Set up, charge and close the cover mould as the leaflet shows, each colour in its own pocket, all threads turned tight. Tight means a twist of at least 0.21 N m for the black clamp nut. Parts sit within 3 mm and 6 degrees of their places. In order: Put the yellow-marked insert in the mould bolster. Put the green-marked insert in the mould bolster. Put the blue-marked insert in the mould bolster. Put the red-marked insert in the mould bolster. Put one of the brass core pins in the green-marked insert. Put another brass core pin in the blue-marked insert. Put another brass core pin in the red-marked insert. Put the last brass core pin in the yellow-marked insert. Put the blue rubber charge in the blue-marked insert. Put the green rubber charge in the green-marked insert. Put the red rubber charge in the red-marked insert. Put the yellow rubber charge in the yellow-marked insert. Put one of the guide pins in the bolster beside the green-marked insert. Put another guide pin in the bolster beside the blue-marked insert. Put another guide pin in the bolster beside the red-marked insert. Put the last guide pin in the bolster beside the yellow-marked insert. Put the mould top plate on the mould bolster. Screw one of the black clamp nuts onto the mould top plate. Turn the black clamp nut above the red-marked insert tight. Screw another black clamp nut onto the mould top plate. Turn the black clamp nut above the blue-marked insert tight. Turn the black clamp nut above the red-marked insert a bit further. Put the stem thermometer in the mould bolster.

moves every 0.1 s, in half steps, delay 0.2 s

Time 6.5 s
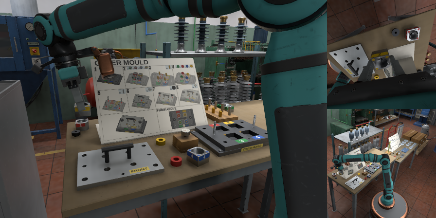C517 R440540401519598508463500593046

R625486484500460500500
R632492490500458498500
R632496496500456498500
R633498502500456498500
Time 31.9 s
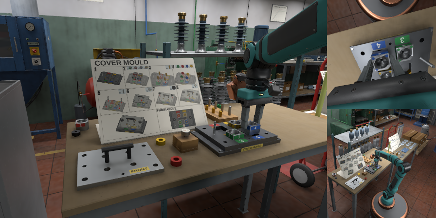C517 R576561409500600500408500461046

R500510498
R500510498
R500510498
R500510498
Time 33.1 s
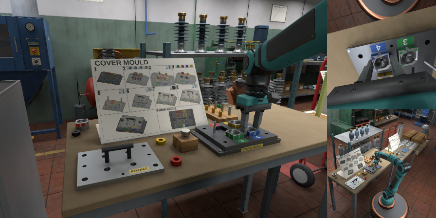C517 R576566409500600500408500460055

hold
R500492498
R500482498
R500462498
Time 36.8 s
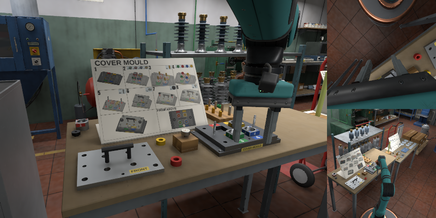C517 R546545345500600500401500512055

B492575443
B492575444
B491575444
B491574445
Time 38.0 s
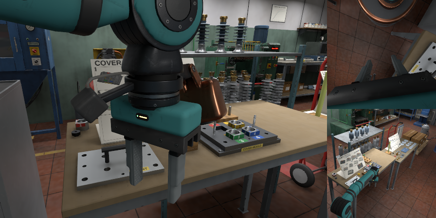C517 R494545307500600500418500557055

B493555459
B493552461
B493548464
B494544467
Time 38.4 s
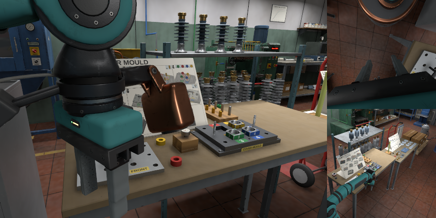C517 R478545301500600500426500567055

B495540470
B495536473
B496531477
B496527480
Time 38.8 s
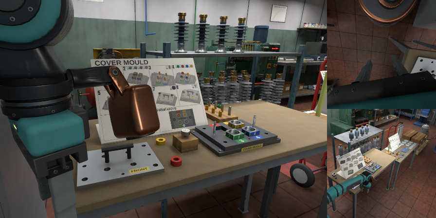C517 R465545299500600500432500574055

B497522483
B497517487
B498512491
B499508494
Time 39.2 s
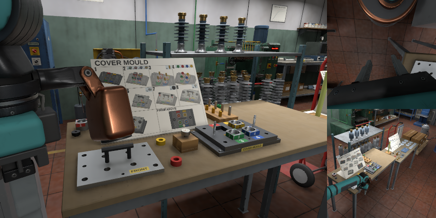C517 R459545298500600500436500577055

hold
hold
hold
hold
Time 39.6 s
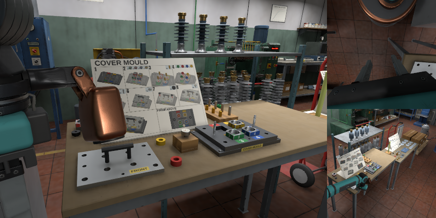C517 R457545298500600500437500578055

hold
R499490506500502500500
R498480516500504500500
R497464538500508498500
R498452559503512497500
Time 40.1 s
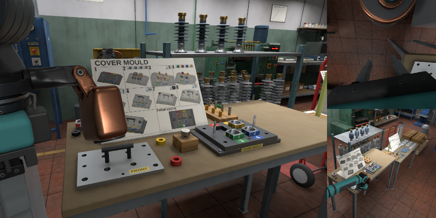C517 R457543299500600500438500578055

R499444584503518495500
R501440603505520495500
R504440616506522493500
R504442622506522491500
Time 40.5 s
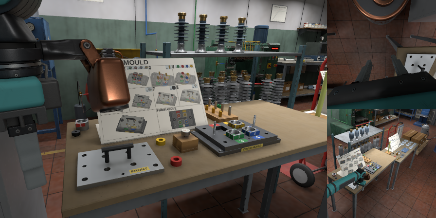C517 R457534312503600501445501584055

R506444625507522489500
R508446625507520489497
R510448626509520488497
R512450626509522488500
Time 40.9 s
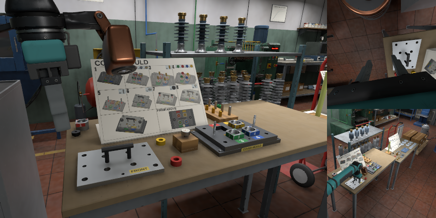C517 R459525334509600503457501590054

R511452628508522485500
R511454628506522485500
R511454628506522483500
R513456628506522483500
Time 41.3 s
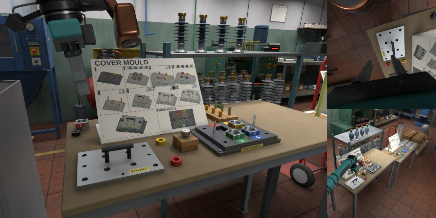C517 R461516356518598505469501595052

R513458628506522483500
R515460629506520483500
R515462629505520481500
R515464629505520481500
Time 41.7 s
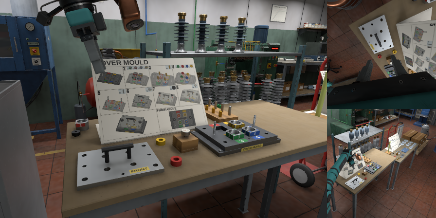C517 R464509379529596504482501598052

R515466631503522480500
R517468631503522478497
R517472631501522478500
R517474631501522478500
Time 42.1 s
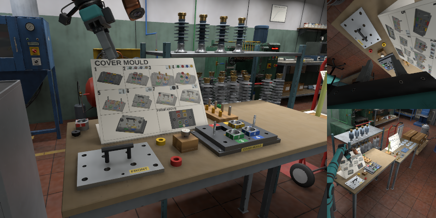C517 R467503402540591501496501600049

R518476632501520478500
R521480630500520475500
R523486631498520475500
R523492631496522474500
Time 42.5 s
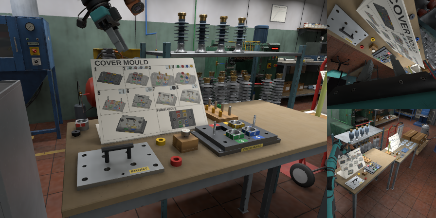C517 R470499426552585495509500600049

R525500631496520472500
R527508630494520472500
R529522624495518470500
R532538616493516470500
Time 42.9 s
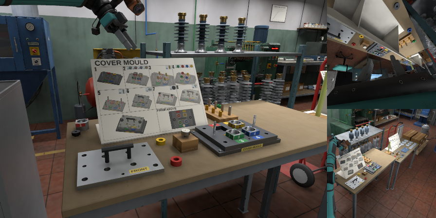C517 R474499449564576486521500598049

R533560598491512469500
R533580578491508469500
R529600552492506473500
R522614530495502478500
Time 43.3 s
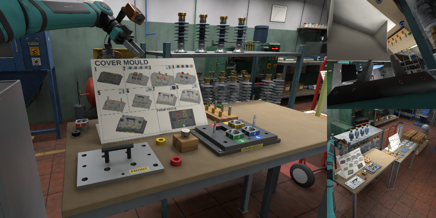C517 R479508469575562477530500596049

R516626512495500486500
R508630502
R504632499499500498500
R501632496
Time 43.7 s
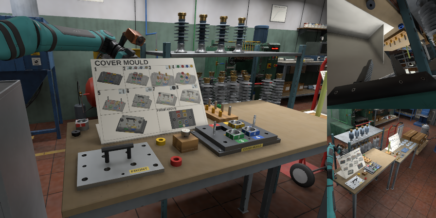C517 R482530473581553474531500595049

R501630496
R501620496
R500602498
R499580498
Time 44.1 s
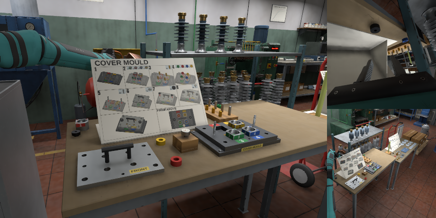C517 R482553473581553474531500595049

R499552498
R499528496
R501510496
hold
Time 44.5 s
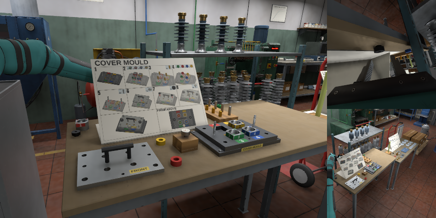C517 R482565473581553474531500595049

hold
hold
R500496498
hold
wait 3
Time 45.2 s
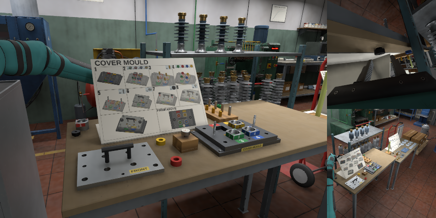C517 R482565473581553474531500595049

R501496496
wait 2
R500506498
R500518498
R501526496
R501526496
R501516496
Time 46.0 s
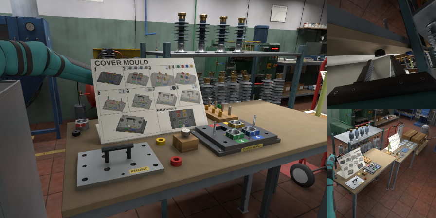C517 R482568473581553474531500595049

hold
hold
R500498498500500500473
hold
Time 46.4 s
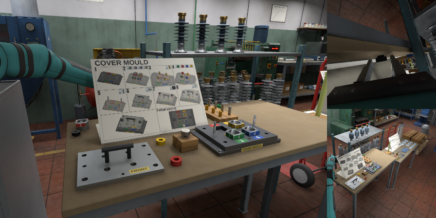C517 R482571472581553474531500595049

hold
hold
R499494498
R497490497
R491480496500498500490
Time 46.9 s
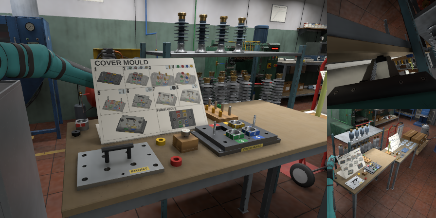C517 R482571473581553474531500595029

R475464492
R457448490
R436430485502496499500
R422422482
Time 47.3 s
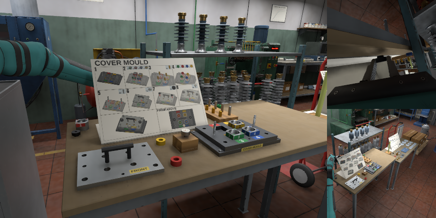C517 R479566472581553474530500595029

R411414475500494500500
R408416470500492500500
R406418464500490500500
R405420457500488500500
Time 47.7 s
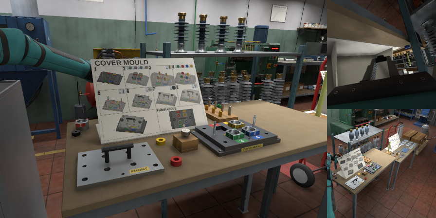C517 R464552468582552478526500596029

R408424448500488500500
R409430440500484500500
R416436429500482500500
R419444417500478500500
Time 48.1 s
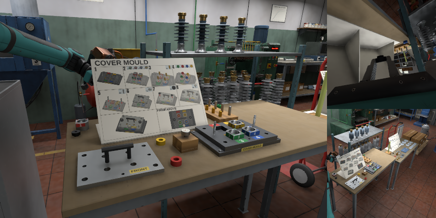C517 R447539460584552484519500598029

R430456405500474500500
R438468395500470502500
R455482385500466502500
R469496380500462502500
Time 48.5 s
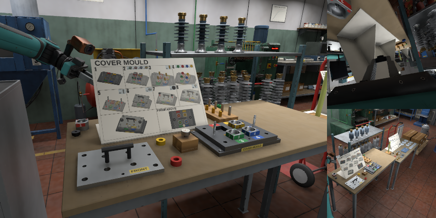C517 R434531445586551497503500600029

R484510375500460502500
R499520374500460502500
R512530378500460502500
R526538381501460502500
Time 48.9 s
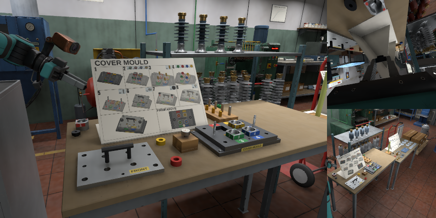C517 R431532424584552517480500598029

R532548390501462502500
R535556401500464502500
R530572423500472500500
R523586444500478500500
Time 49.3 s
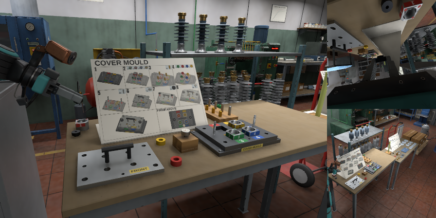C517 R436540404577553536457500590029

R514598466
R506600483
R502588492500498500500
R499570498
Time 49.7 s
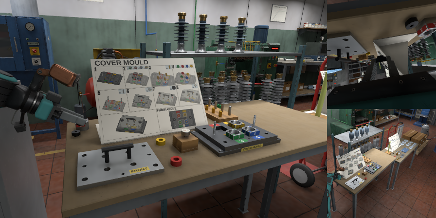C517 R439557397573553544449500586029

R499546498
R499526498
hold
hold
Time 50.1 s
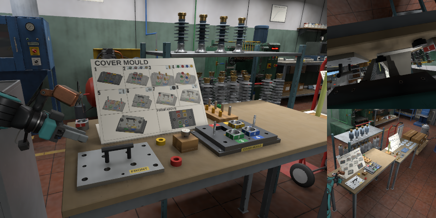C517 R439567397573553544448500585029

hold
R500498500
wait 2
R499500498
R499506498
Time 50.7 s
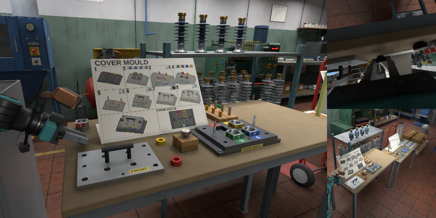C517 R439568397573553544448500585029

R498512500
R498512500
R498510500
R498506500
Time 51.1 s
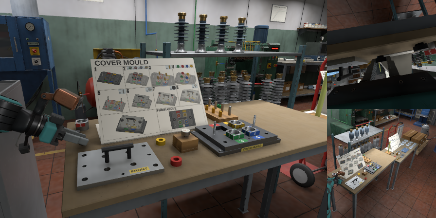C517 R439569397573553544448500585029

hold
hold
R500498498
hold
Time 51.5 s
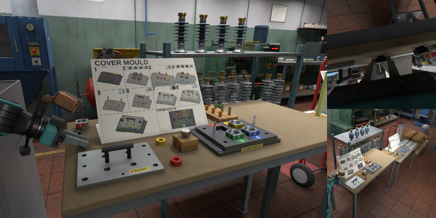C517 R439571397573553544448500585029

hold
R499498498500500500517
hold
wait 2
R500490500
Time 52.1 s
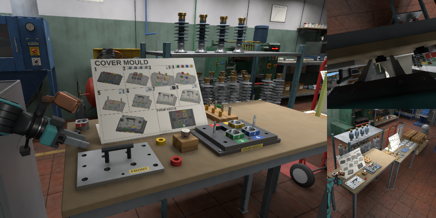C517 R439571397573553544448500585046

R500480500
R500456498
R499430498
R498410501500506502500
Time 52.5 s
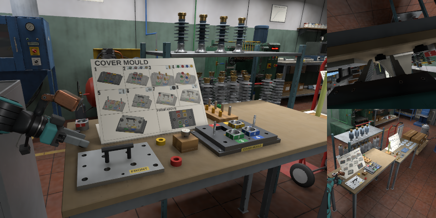C517 R439568397573553544448500585046

R494406509497514505500
R492416519495528511503
R487438530492542517500
R481462539493554521500
